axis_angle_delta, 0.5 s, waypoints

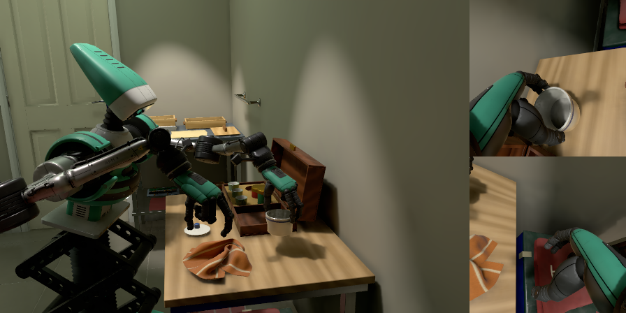R 476 -393 173, -1 0 -100, 97 -24 -1, 70, tips 15 4 124, 24 90 125, 7 89 126, -10 40 66, -21 39 59. L 640 -144 104, 1 0 -100, -83 56 -1, 75, tips 15 -2 125, 24 -92 125, 6 -91 125, -10 -40 60, -21 -39 55. Base. Camera 642 -1217 547, -12 96 -24, 99 11 -3

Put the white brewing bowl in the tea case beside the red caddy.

right position: 0.0 0.0 0.0; gripper: 7.1; thumb: 0.0 0.0 0.0; index: 0.0 0.0 0.0; middle: 0.0 0.0 0.0; ring: 0.0 0.0 0.0; little: 0.0 0.0 0.0
left position: -1.7 7.3 6.0; rotation: 0.00 0.04 1.00 7.8; gripper: 6.0; thumb: 0.0 -1.1 0.1; index: 0.0 0.4 0.0; middle: 0.0 0.6 -0.1; ring: 0.0 -0.1 -0.4; little: 0.0 -0.1 -0.2
base: 0.0 0.0 0.0
